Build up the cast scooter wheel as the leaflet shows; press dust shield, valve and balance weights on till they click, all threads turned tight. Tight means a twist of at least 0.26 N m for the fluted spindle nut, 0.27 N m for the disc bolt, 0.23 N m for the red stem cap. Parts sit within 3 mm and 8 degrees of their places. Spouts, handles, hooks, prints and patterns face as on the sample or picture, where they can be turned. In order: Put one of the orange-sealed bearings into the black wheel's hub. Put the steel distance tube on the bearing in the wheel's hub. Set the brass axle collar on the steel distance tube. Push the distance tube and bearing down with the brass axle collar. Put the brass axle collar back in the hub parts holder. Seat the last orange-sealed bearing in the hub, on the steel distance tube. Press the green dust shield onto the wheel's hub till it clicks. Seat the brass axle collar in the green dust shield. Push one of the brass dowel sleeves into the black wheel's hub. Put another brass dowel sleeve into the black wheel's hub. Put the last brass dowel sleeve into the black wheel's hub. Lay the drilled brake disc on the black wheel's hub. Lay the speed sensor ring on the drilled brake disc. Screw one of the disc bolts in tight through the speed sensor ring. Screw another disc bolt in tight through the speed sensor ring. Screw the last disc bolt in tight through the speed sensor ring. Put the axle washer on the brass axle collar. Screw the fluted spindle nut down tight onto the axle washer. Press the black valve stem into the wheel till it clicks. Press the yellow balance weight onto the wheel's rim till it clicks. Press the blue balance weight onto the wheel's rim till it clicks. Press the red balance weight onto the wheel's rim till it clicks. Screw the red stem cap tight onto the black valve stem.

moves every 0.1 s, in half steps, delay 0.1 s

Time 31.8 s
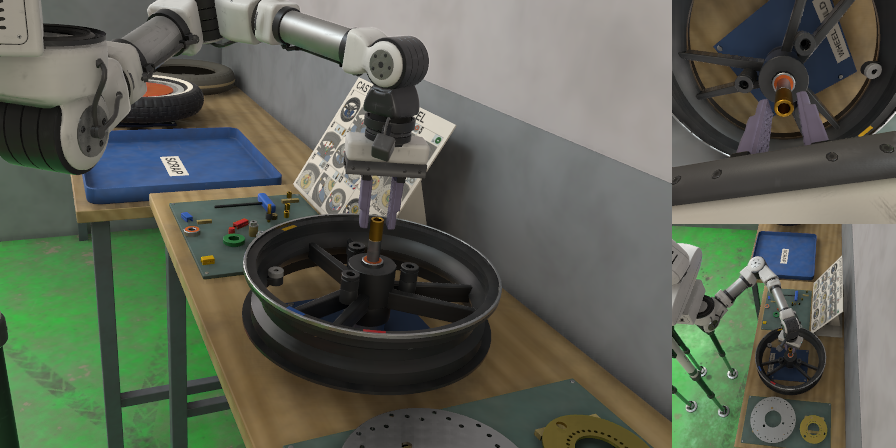C522 R524593463500600501400500494028e450529516

R500476500
R500480500
R500490500
hold
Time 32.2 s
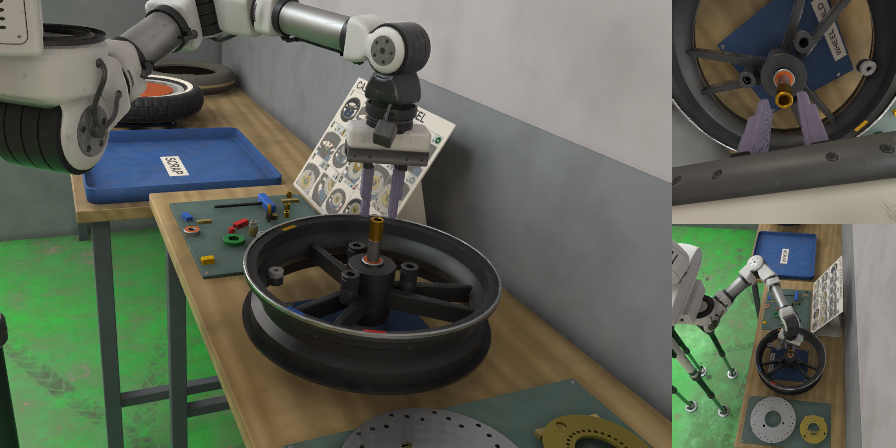C522 R524589463500600501400500494028e450527516

hold
R501500498500500500486
hold
hold
hold
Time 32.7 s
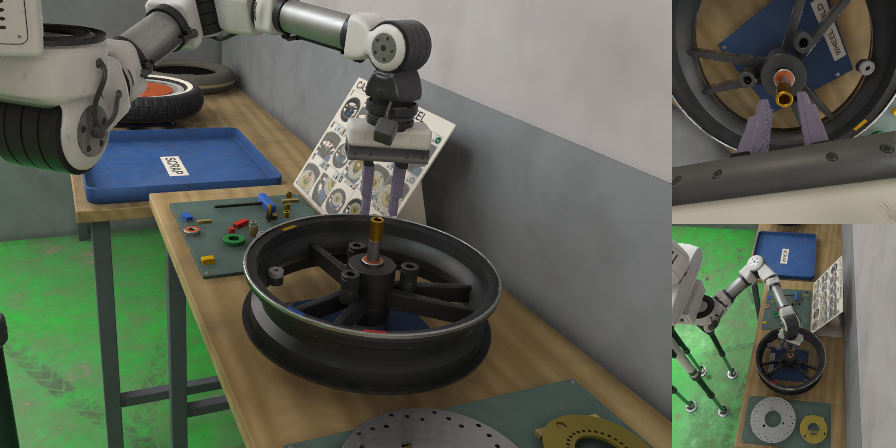C522 R524589463500600501400500494020e450527516

hold
hold
R499504502
R499514502
R500522500
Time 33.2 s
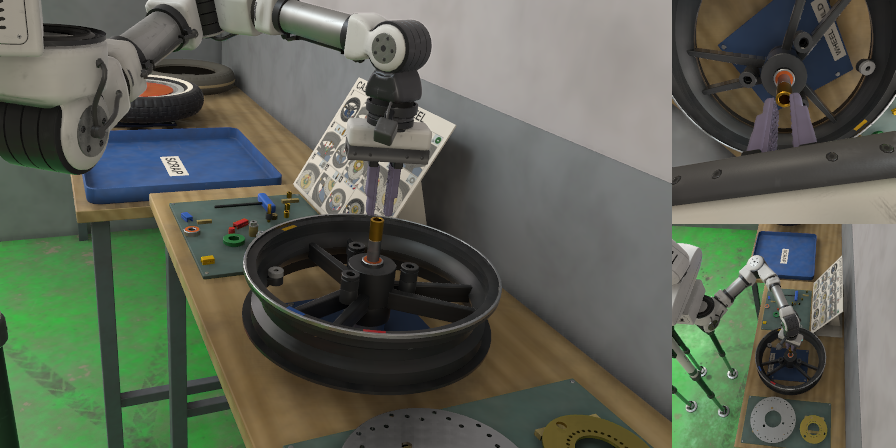C522 R524589463500600501400500494014e450528516

R501526498
R500530500
R500542500
R500546500
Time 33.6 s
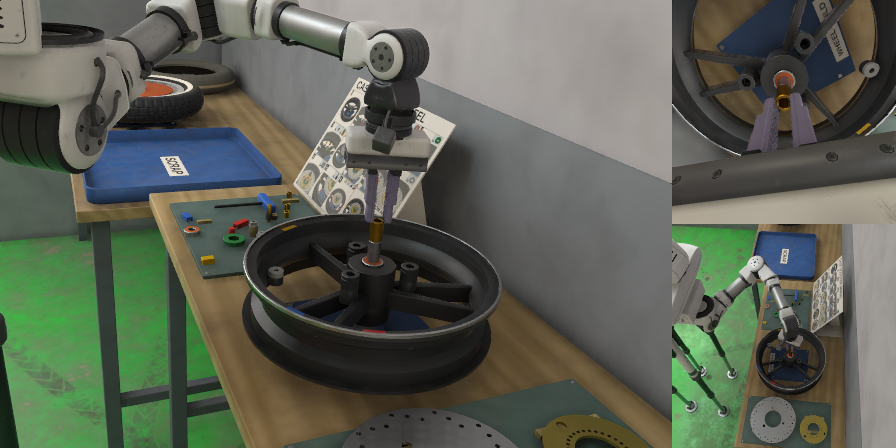C522 R524593463501600501400501494014e451529516

R499546502
R499546502
R500546500
R500546500
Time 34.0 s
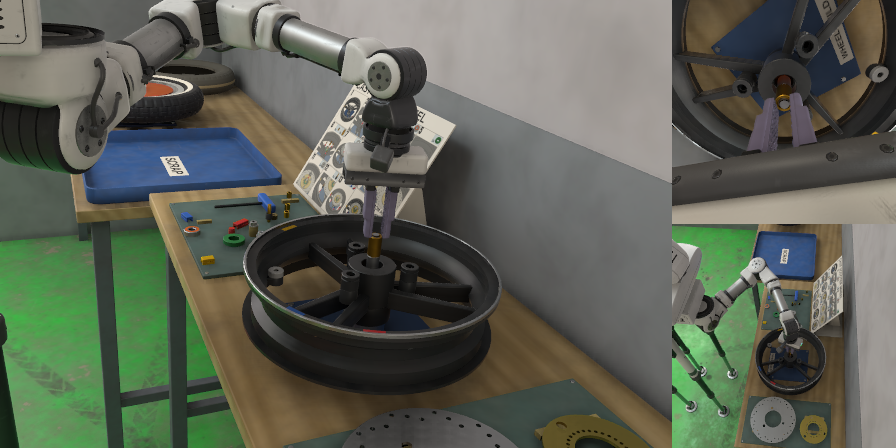C522 R524598463501600501400501494014e451531517

R500542500
R500536500
R500532500
R500530500
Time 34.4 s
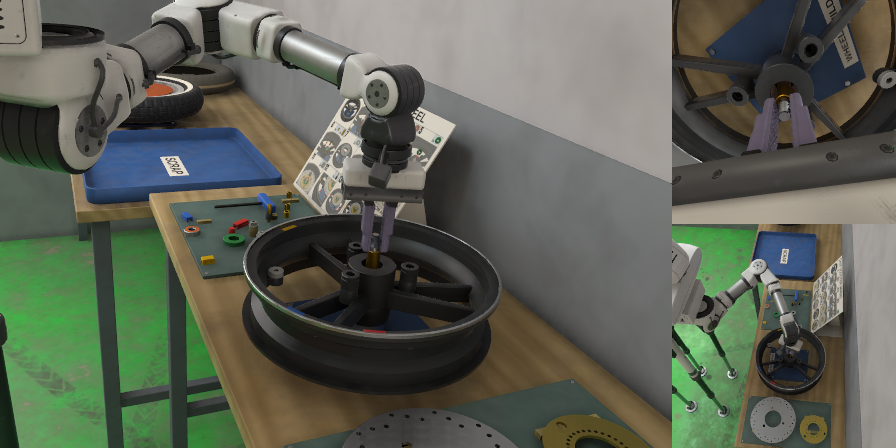C522 R524604463500600501400500494014e452534517

R500530500
R500530500
R500534500
R500538500
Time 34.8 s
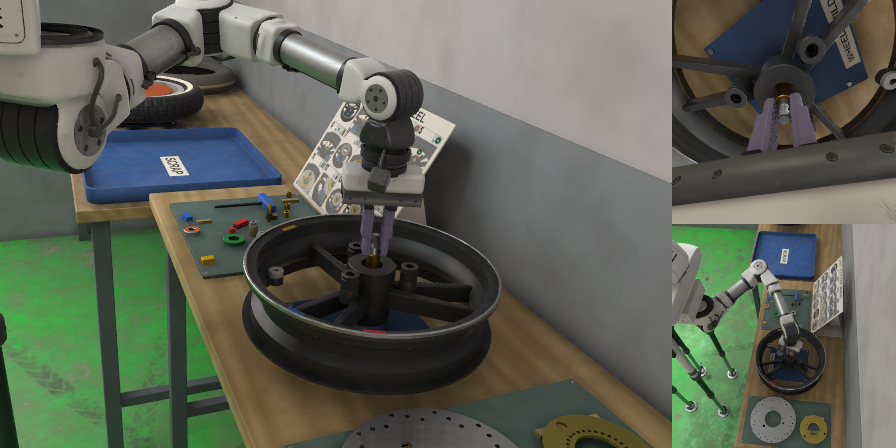C522 R524605464501600501400501494014e452534517

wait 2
R500528500
R500518500
R500508500
R500500500498500499513
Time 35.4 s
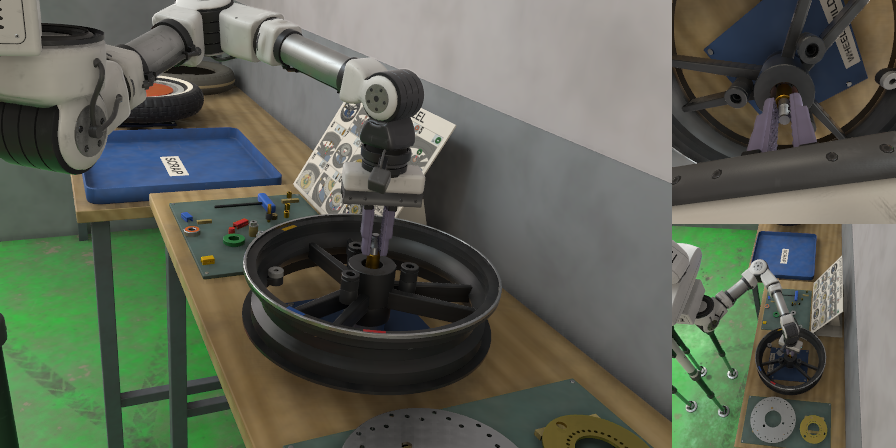C522 R524605464500600501400500494014e452534517

R500498500
hold
hold
hold
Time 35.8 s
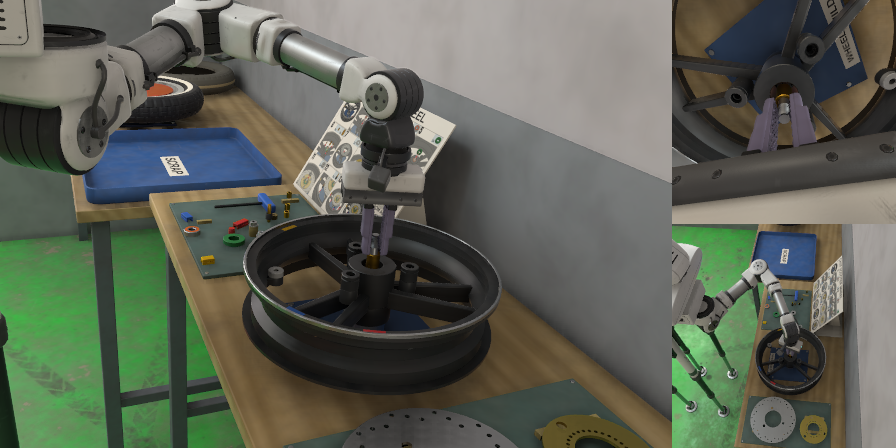C522 R524604464501600500400501494024e451534518

hold
hold
R500508500
R500514500
R501516498
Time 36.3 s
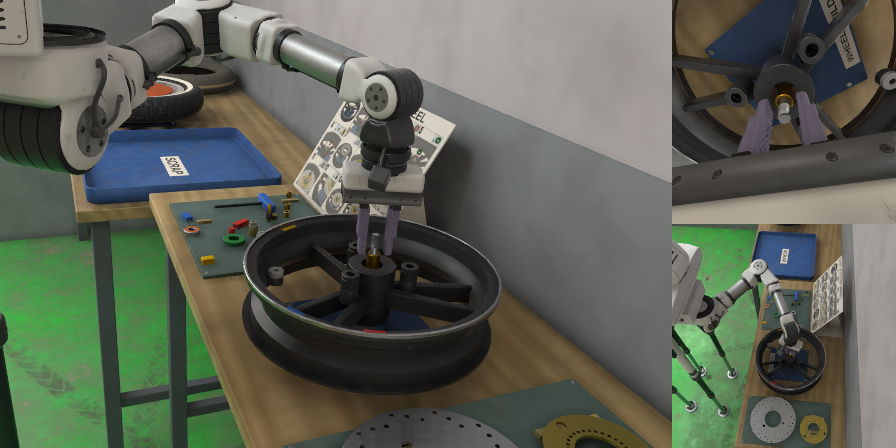C522 R524605464501600500400501494027e452535518

R500512500
R500506500
R500502500
R500502500500500500472
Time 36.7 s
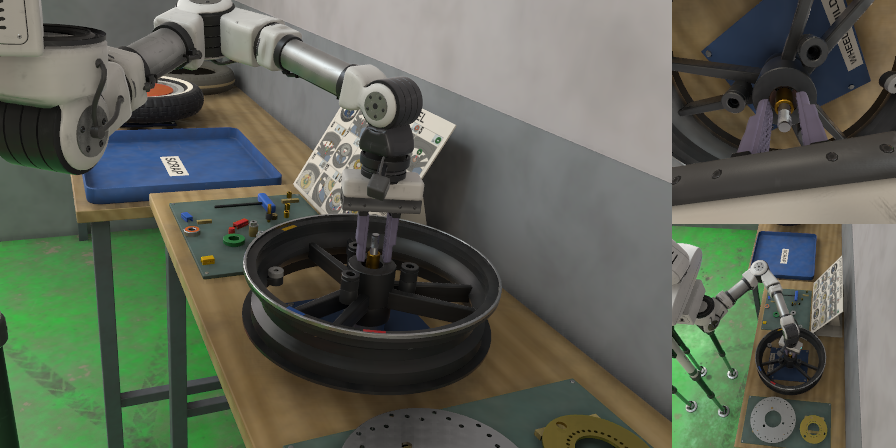C522 R524607463501600500400501494027e452536518

hold
R500500500
hold
hold
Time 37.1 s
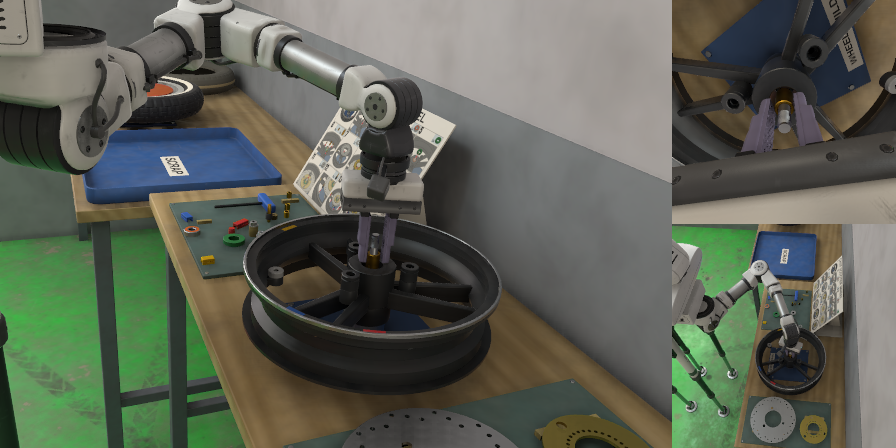C522 R524608463501600500400501494019e452536518

hold
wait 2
R500486500
R500470500
R500448500
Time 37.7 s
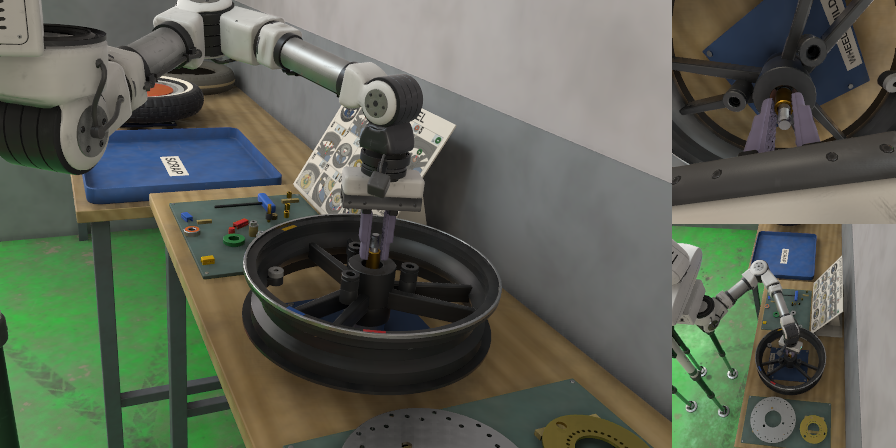C522 R524604463501600500400501494018e452534517

R500432500
R500428500
R497432503
R484442515
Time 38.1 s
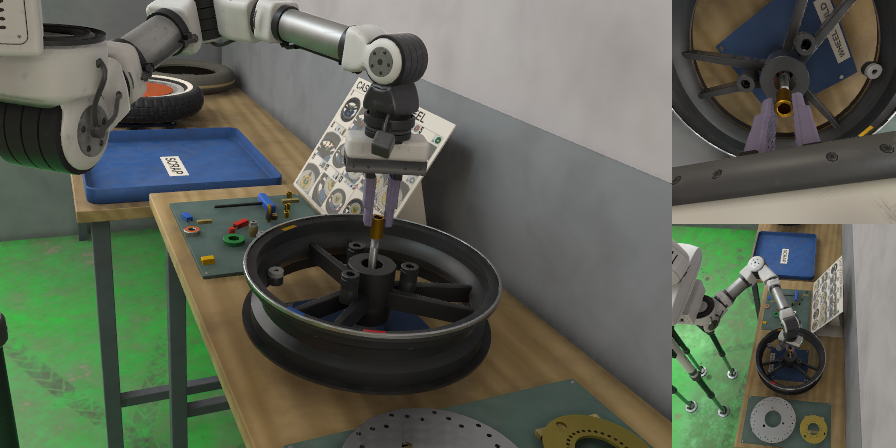C522 R524589464501600500400501494018e449527516

R467454530
R445482548
R430508561
R425522568
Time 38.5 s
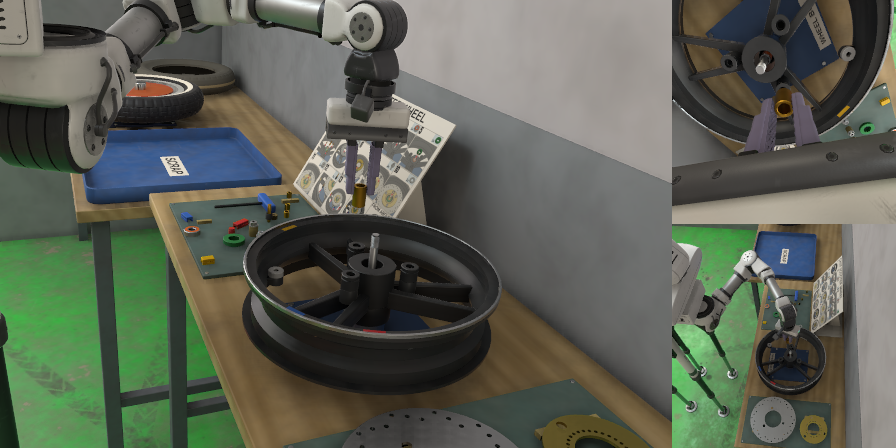C522 R513585473501600500400501494018e434527520

R424522570501500503500
R422522569
R422522569
R423522567
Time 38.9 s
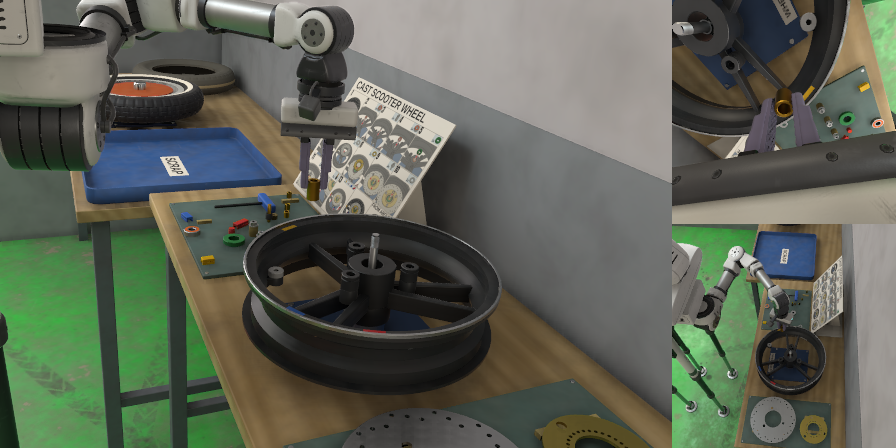C522 R495590489500600500400500494018e411532522

R425522568
R425524568
R426530566
R435548559
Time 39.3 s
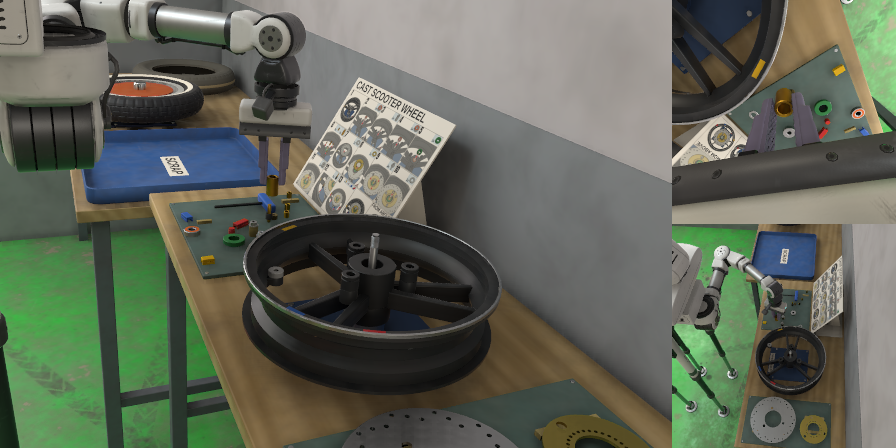C522 R479595503500600500400500494018e389539518

R447566548
R465584531
R481596516
R493598508
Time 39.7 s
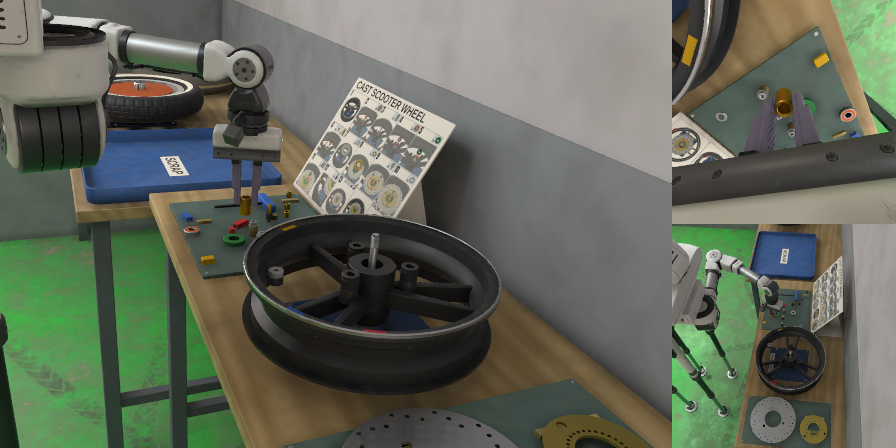C522 R470613511500600500400500494018e380548516

R499592502
R500574500
R500552500
R500530500
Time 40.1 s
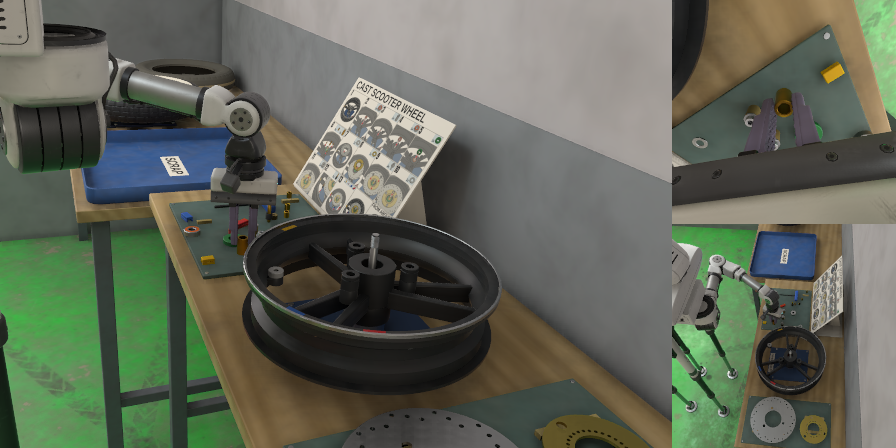C522 R470630511499600501400499494018e381556516

R500514500
R500506500
hold
hold
R500502500500500500511
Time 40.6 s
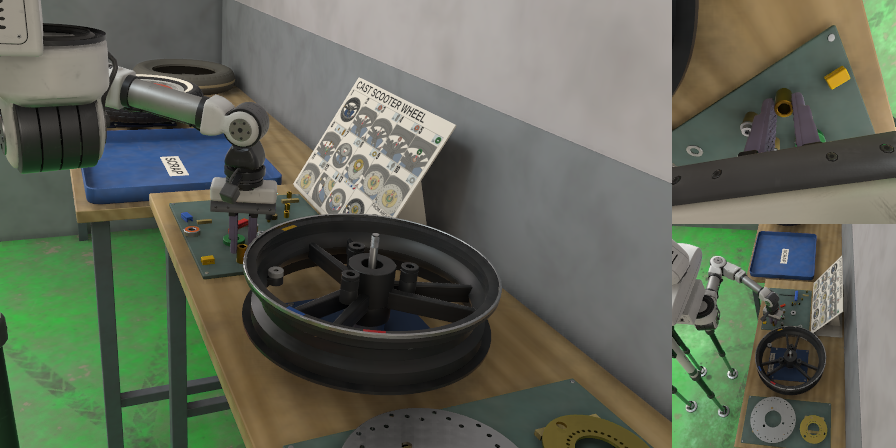C522 R470632511500600501400500494018e381557516

hold
hold
hold
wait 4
R500486500
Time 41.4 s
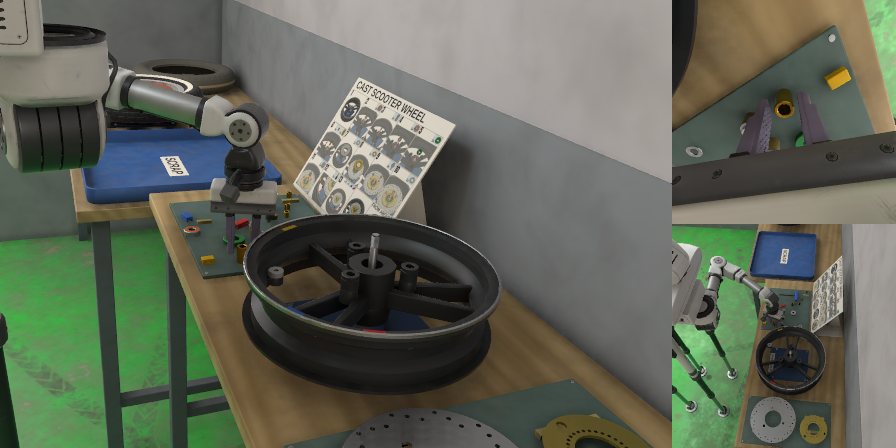C522 R470632511500600501400500494029e381557516

R499468502
R490450509e484482492
R480444520498500499514e472476485
R454468542e449482472
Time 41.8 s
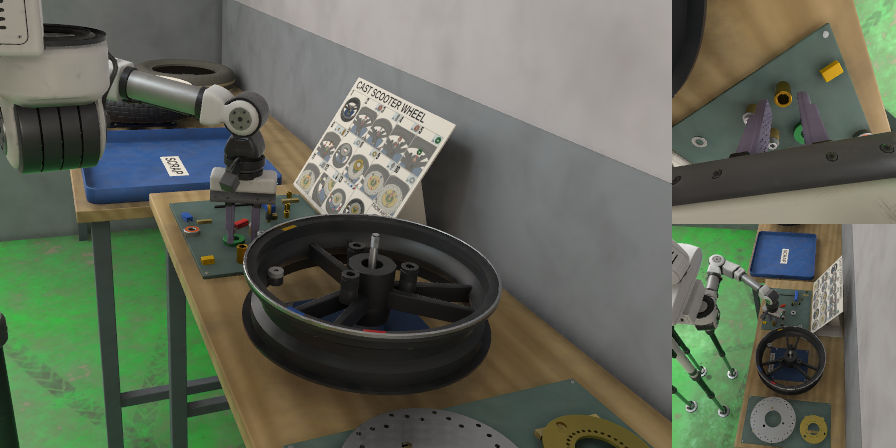C522 R468624512500600501400500494029e377553515

R433498564e440492462
R423512573e437504459
R423512573e445506460
R429516569
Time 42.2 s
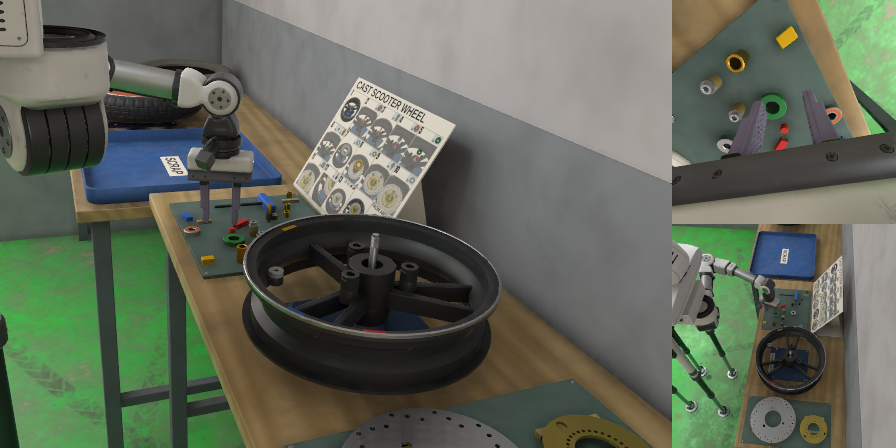C522 R454622526500600500400500494043e364553506

R439518560
R460520538
R481526516
R496518505
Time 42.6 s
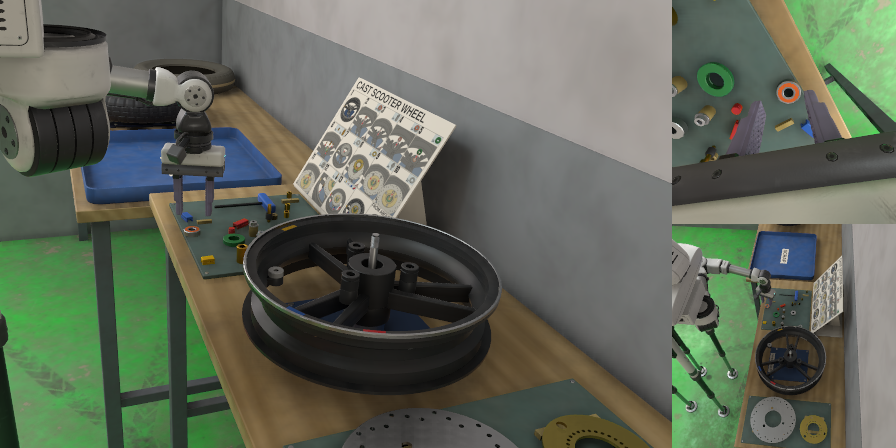C522 R442627537500600500400500494043e360555502

hold
R500500500
hold
hold
hold
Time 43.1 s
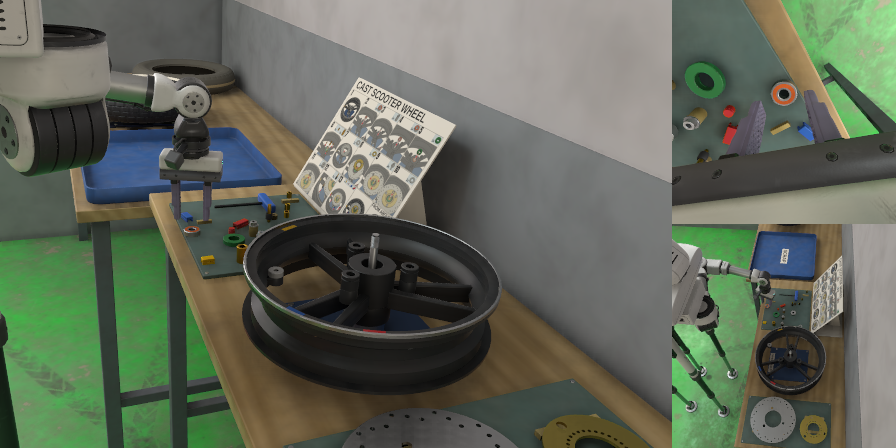C522 R442629537500600500400500494043e360555502

R500508500
R500516500
R500524500
R500528500
R500524500
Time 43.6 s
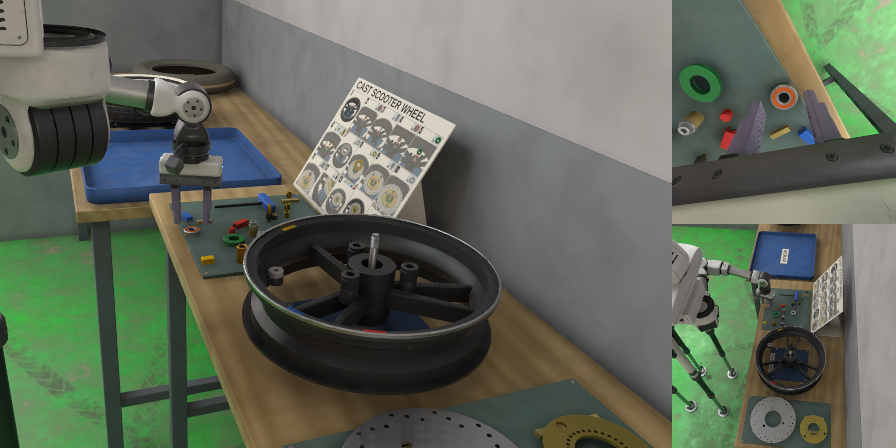C522 R442633537500600500400500494043e360557502

R500516500
hold
hold
R500500500502500501460
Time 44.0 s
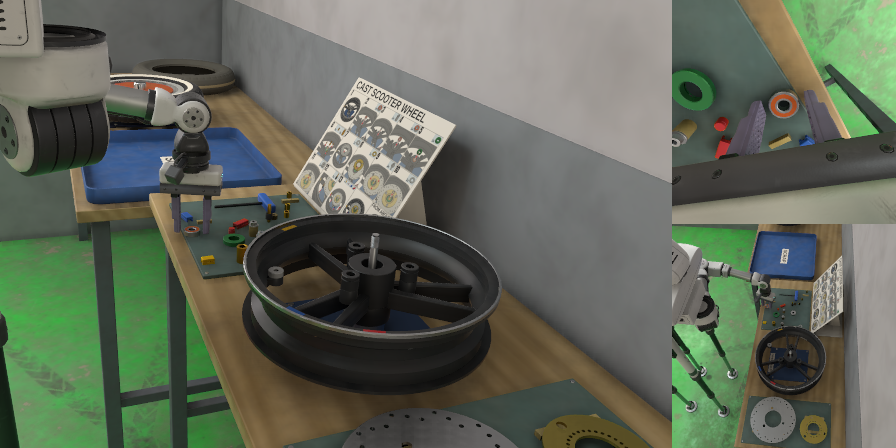C522 R442635537500600500400500494043e360558502

R500500500502500501460
R500500500500500500460
hold
R500500500500500500469
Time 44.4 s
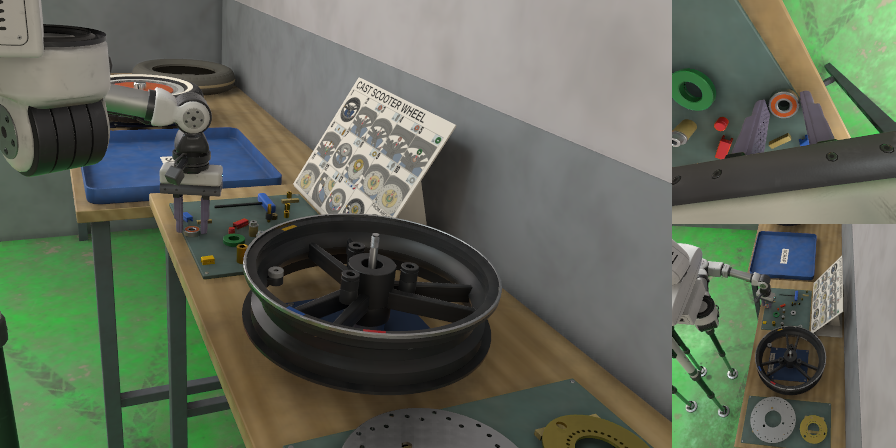C522 R442635537499600501400499494031e360558502

hold
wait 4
R500486500
R503470499
R509448493
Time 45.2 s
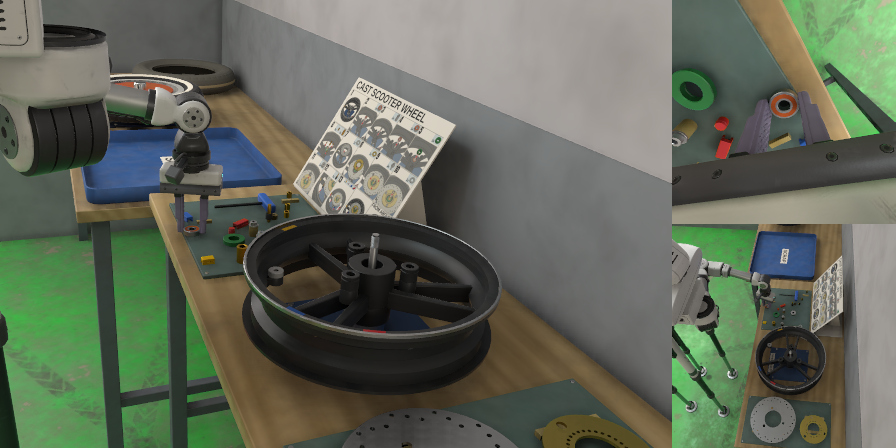C522 R442633537499600501400499494031e360556502

R517430483e502468501
R536426467e512468509
R553436450e526472521
R566450439
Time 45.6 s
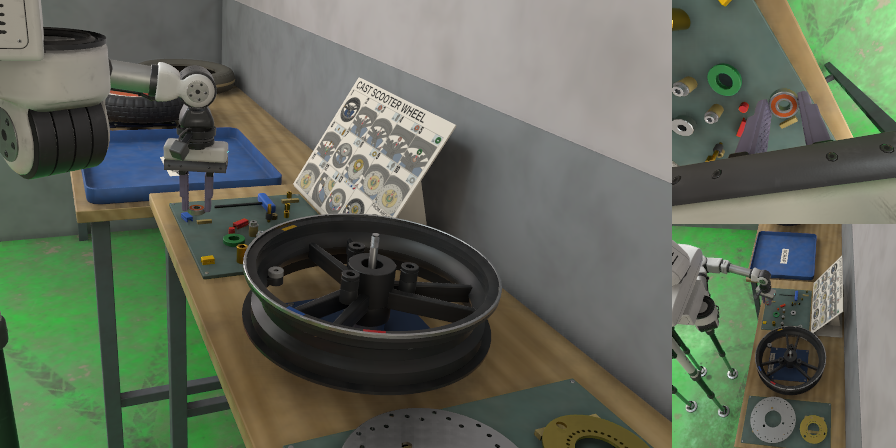C522 R448619532500600501400500494031e363550505

R570462435
R572466433
R572466433
R572466433
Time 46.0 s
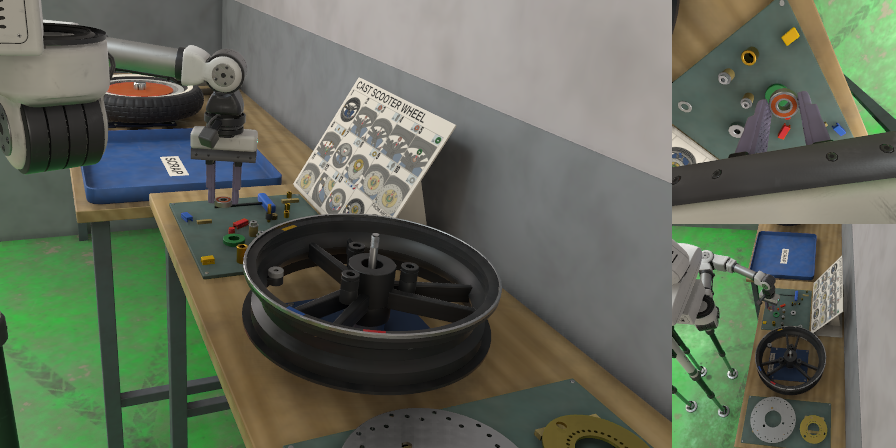C522 R464610518499600501400500494031e376544513

R572466433
R572466433
R573466432
R572464433
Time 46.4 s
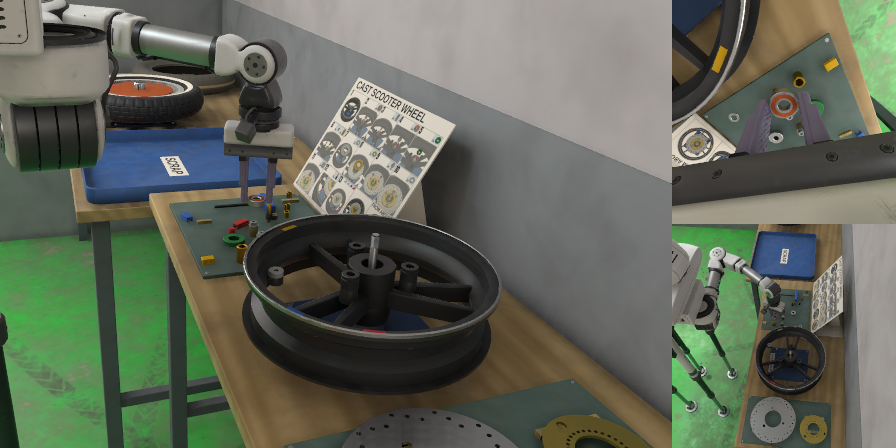C522 R480603503500600501400500494031e394539520

R572464433
R574466434
R574466434
R572466433
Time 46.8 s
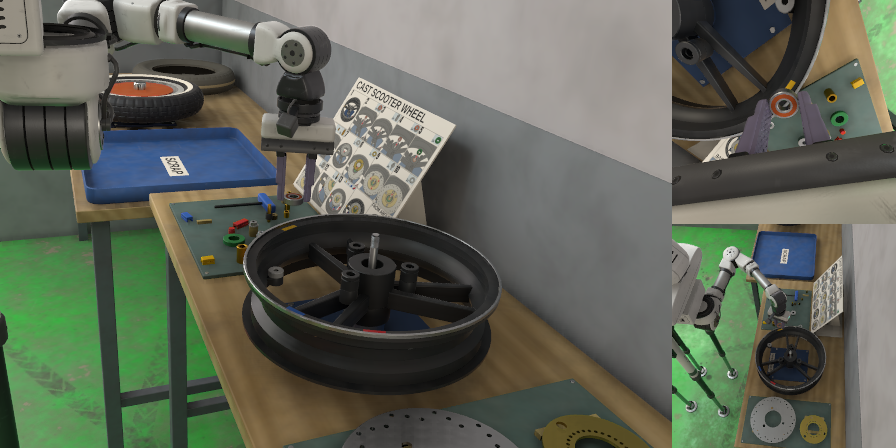C522 R496595488500600501400500494031e416533523

R572466433
R572466433
R572466433
R568468438
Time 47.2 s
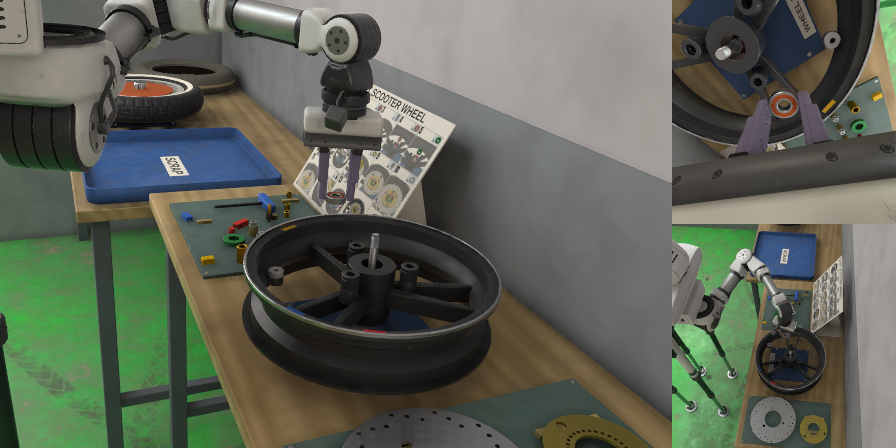C522 R513587473500600501400500494031e438527519

R560476448
R539498466
R517516483
hold
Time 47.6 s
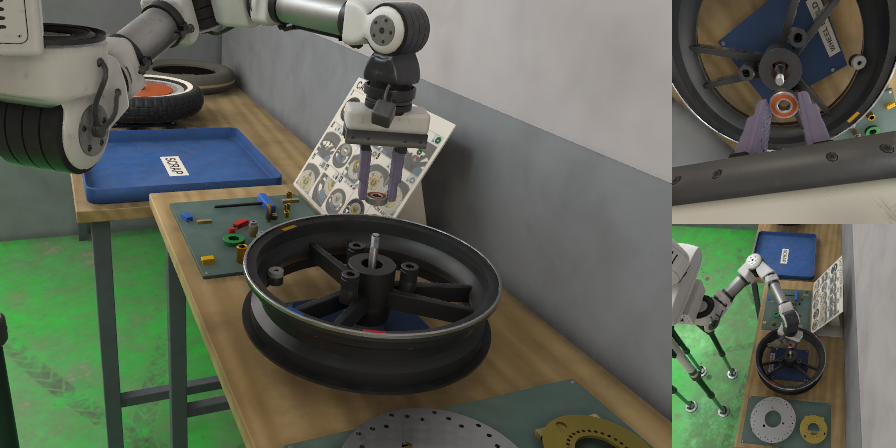C522 R523585464500600501400500494031e450526516

R500504500
R499500502500498500500
hold
R500500500
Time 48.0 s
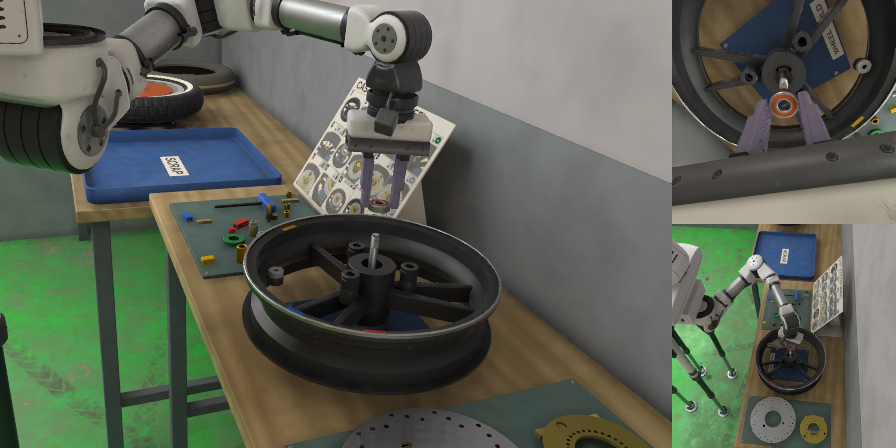C522 R524586463500600500400500493031e450526516

R500502500
R500512500
R500524500
R500536500
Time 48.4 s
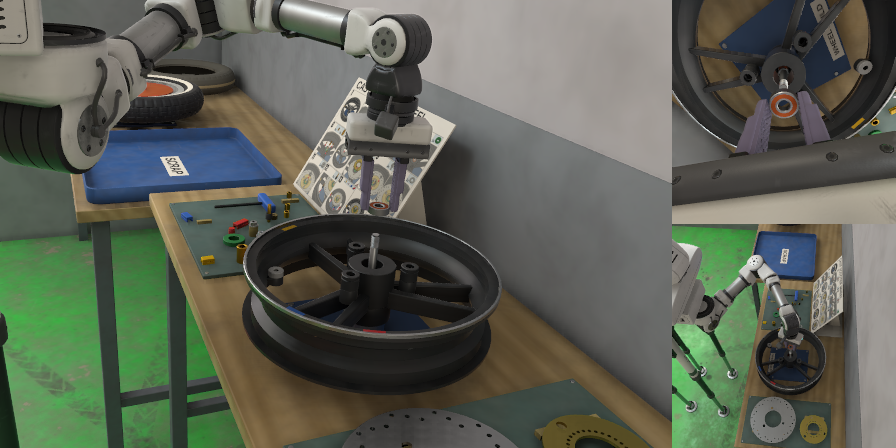C522 R524589463500600501400500493031e450527516

R500542500
R500536500
R500526500
R500530500
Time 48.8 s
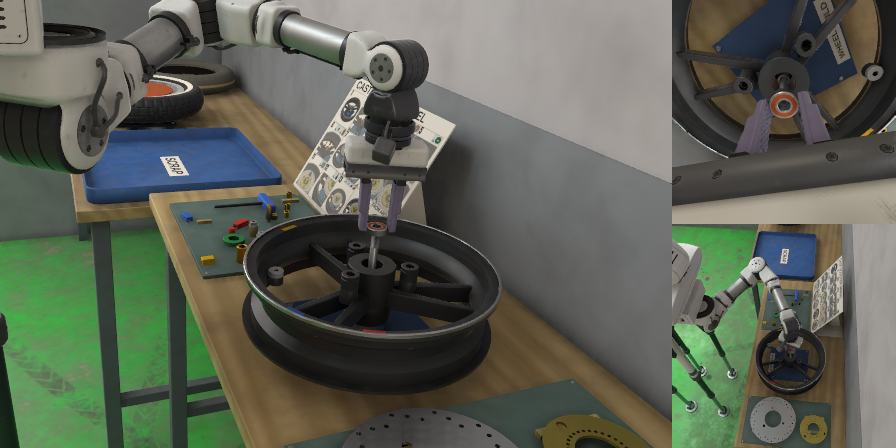C522 R524596463500600500400500493031e451531517

R500540500
R500546500
R500546500
R500536500
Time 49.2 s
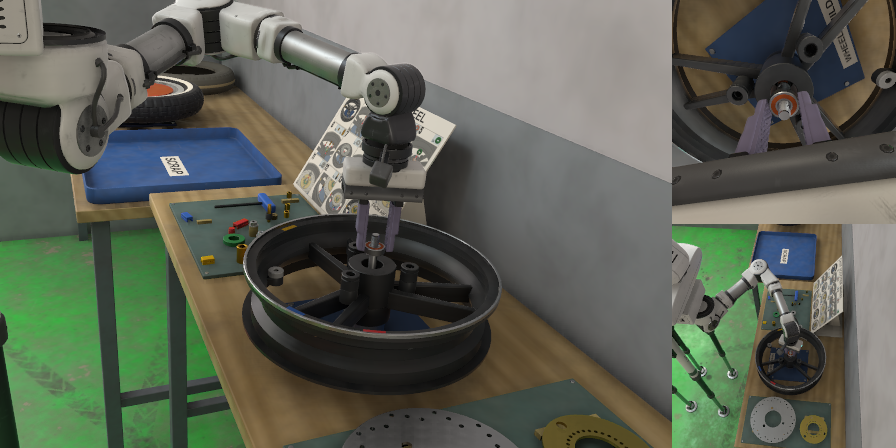C522 R524605464500600501400500493031e452535518

R500522500
R500510500
hold
hold
R500500500
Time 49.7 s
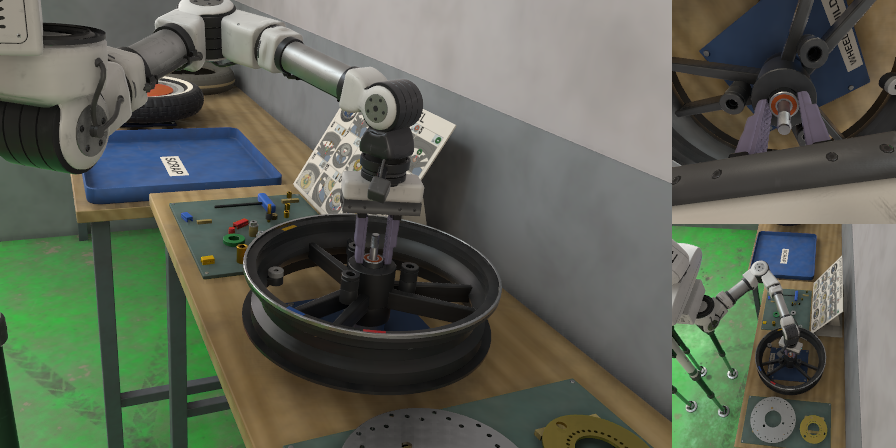C522 R524608463500600500400500493031e452536518

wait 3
R500500500500500500510
R500500500500500500509
hold
hold
R500498500
